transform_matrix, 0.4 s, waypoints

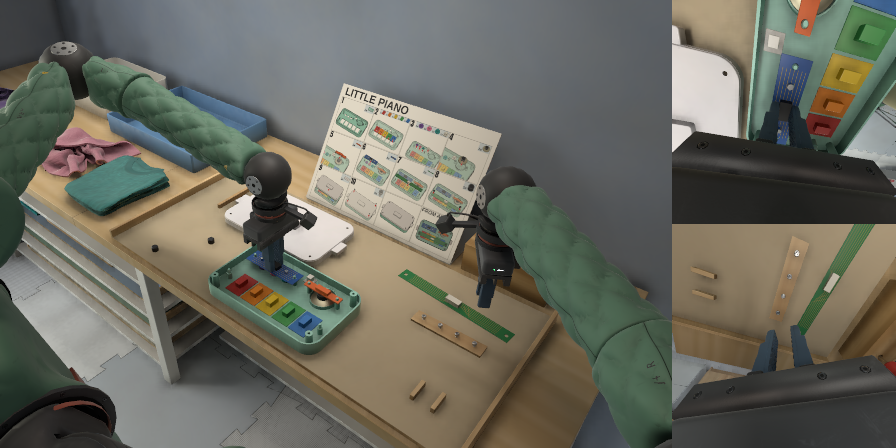R 736 -315 130, 0 0 -100, 82 58 0, 20. L 609 89 51, 0 0 -100, -100 -6 0, 15. Camera 33 -596 802, 60 54 -59, 67 -74 1
right matrix: -0.575 0.818 0.002 0.736 0.818 0.575 0.000 -0.315 -0.001 0.002 -1.000 0.130; gripper: 0.020
left matrix: 0.063 -0.998 -0.004 0.609 -0.998 -0.063 -0.003 0.089 0.003 0.004 -1.000 0.051; gripper: 0.015

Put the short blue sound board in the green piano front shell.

right matrix: -0.583 0.813 0.002 0.736 0.813 0.583 -0.004 -0.315 -0.005 0.000 -1.000 0.130
left matrix: 0.063 -0.998 -0.004 0.609 -0.998 -0.063 -0.003 0.089 0.003 0.004 -1.000 0.049; gripper: 0.030
